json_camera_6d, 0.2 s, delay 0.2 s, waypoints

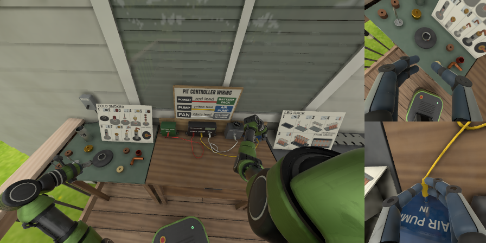R 581 145 933, 25 70 67, -97 15 20, 6, tips 0 -14 145, 12 7 148, -12 11 145. L -490 230 603, -25 19 95, 81 -49 31, 23, tips 0 20 145, 12 -20 147, -12 -20 147. Base. Head -17 46. Camera 824, 0 -70 -72
{"right": {"position": [0.581, 0.145, 0.933], "rotation": [-0.044, 0.699, -0.714, -0.968, 0.146, 0.204], "gripper": 0.006, "thumb": [0.000, -0.014, 0.145], "index": [0.012, 0.007, 0.148], "middle": [-0.012, 0.011, 0.145]}, "left": {"position": [-0.490, 0.230, 0.603], "rotation": [-0.527, -0.849, 0.032, 0.812, -0.492, 0.313], "gripper": 0.023, "thumb": [0.000, 0.020, 0.145], "index": [0.012, -0.020, 0.147], "middle": [-0.012, -0.020, 0.147]}, "base": [0.000, 0.000, 0.000], "head": [-0.302, 0.801]}

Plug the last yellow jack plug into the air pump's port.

{"right": {"position": [0.580, 0.136, 0.942], "rotation": [-0.040, 0.703, -0.710, -0.968, 0.149, 0.202], "gripper": 0.000, "thumb": [0.000, 0.014, 0.129], "index": [0.012, -0.018, 0.133], "middle": [-0.012, -0.008, 0.136]}, "left": {"position": [-0.491, 0.230, 0.603], "rotation": [-0.524, -0.851, 0.034, 0.813, -0.487, 0.319], "gripper": 0.023, "thumb": [0.000, 0.021, 0.145], "index": [0.012, -0.020, 0.146], "middle": [-0.012, -0.020, 0.146]}, "base": [0.000, 0.000, 0.001], "head": [-0.301, 0.801]}
